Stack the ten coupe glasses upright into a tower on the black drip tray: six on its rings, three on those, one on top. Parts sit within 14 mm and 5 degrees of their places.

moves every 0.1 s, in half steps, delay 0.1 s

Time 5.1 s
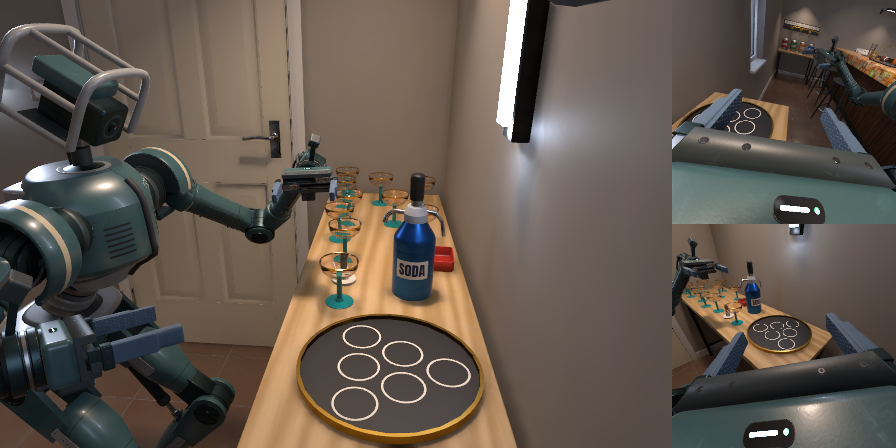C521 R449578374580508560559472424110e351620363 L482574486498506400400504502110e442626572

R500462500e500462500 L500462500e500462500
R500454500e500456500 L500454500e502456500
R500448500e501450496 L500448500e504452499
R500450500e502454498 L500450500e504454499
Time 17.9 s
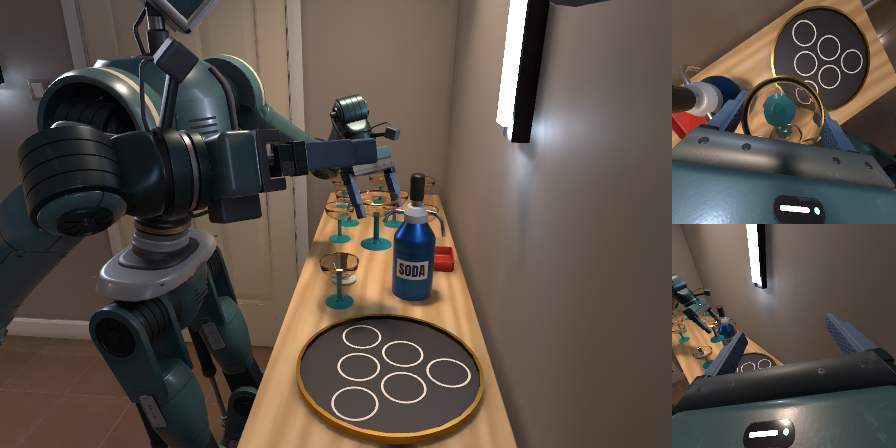C521 R501525363580508559559472424110e402567352 L525584478527589464420500440091e494576556

L556526404498514499500
L556530404498514499500
L555532406498514499500
L555536406498514499500
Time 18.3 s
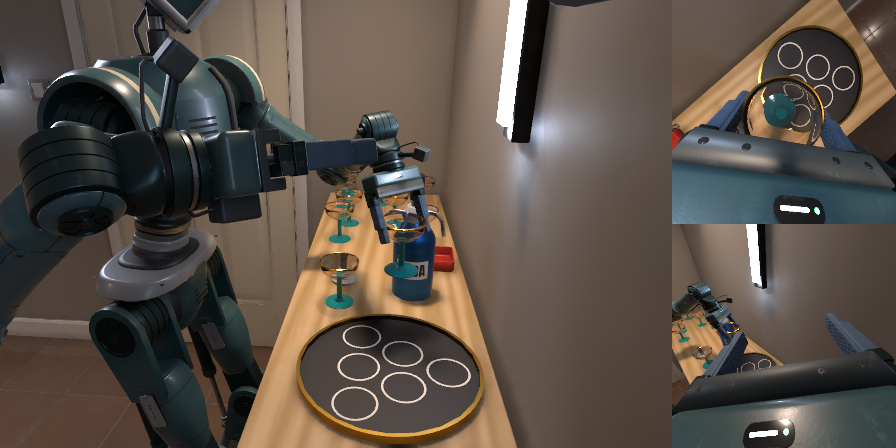C521 R501525363580508559559472424110e402567352 L537590458523590462415500448091e500574539

L555538406498514499500e511488415
L556542409498514499500e507486411
L554546412498514499500
L548558423498512499500
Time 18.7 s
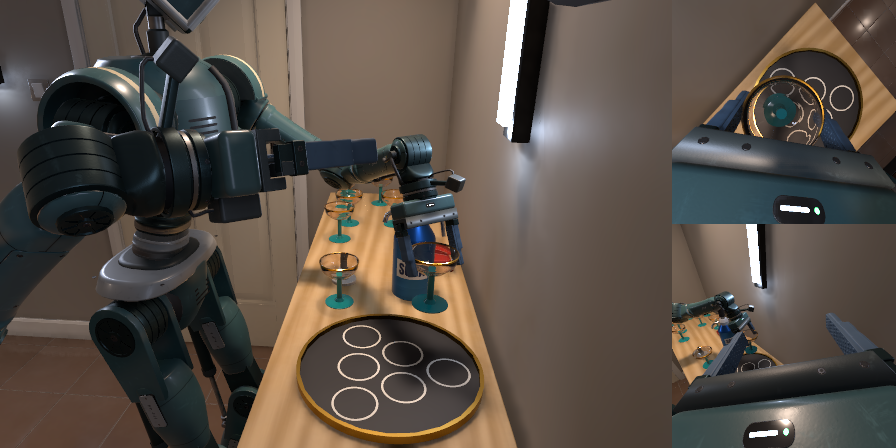C521 R501525363580508559559472424110e402567352 L547597441520590460410500456091e502571525

L542564435498510499500
L528564458498508499500
L514554478
L504538491
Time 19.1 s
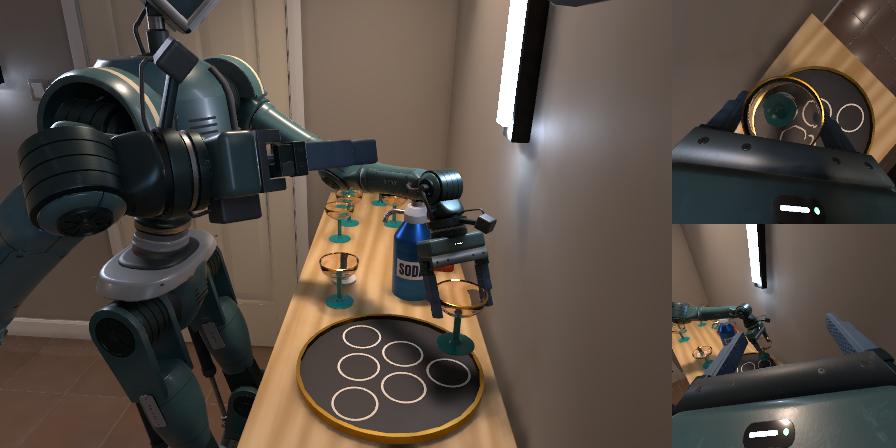C521 R501525363580508559559472424110e402567352 L556611427517589459407500463091e501567509

L499520497
hold
hold
L500500500
